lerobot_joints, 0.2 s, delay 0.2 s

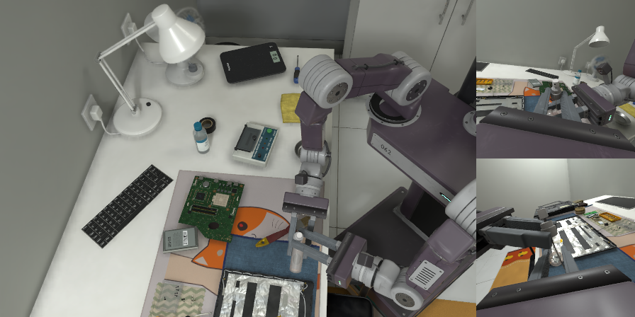R joints 6 55 130 136 72 -4, 506 -65 84, 72 59 -37, 64 -77 0, 28. L joints -2 57 109 109 75 13, 496 -70 146, 34 -92 -17, -94 -35 0, 25. Torso joints 581. Camera 810 236 1109, -29 -50 -82, -80 59 -8
{"right_j1.pos": 6.0, "right_j2.pos": 55.4, "right_j3.pos": 130.0, "right_j4.pos": 135.9, "right_j5.pos": 72.0, "right_j6.pos": -4.3, "right_grip.pos": 25, "left_j1.pos": -1.9, "left_j2.pos": 57.4, "left_j3.pos": 108.8, "left_j4.pos": 109.3, "left_j5.pos": 75.3, "left_j6.pos": 13.5, "left_grip.pos": 22, "t1.pos": 581.2}

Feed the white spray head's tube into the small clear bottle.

{"right_j1.pos": 6.1, "right_j2.pos": 55.4, "right_j3.pos": 130.0, "right_j4.pos": 135.8, "right_j5.pos": 72.0, "right_j6.pos": -4.2, "right_grip.pos": 20, "left_j1.pos": -1.8, "left_j2.pos": 53.0, "left_j3.pos": 110.9, "left_j4.pos": 108.5, "left_j5.pos": 74.4, "left_j6.pos": 15.8, "left_grip.pos": 13, "t1.pos": 581.3}
